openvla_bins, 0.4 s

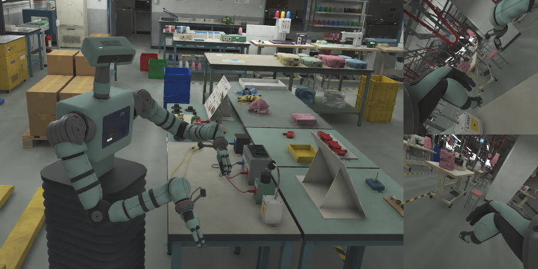R 0 362 1355, 37 90 23, 8 21 -97, 25, tips 12 21 104, 18 59 105, 4 58 105. L 95 156 1665, 10 99 -5, -28 8 96, 25, tips 13 -20 104, 18 -59 105, 3 -58 105. Base. Camera 914, 5 -94 -34

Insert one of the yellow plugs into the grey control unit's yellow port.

128 128 128 128 128 128 79 128 128 128 128 128 128 128 128 128 128 128 128 128 128 128 80 128 128 128 128 128 128 128 128 128 121 184 174
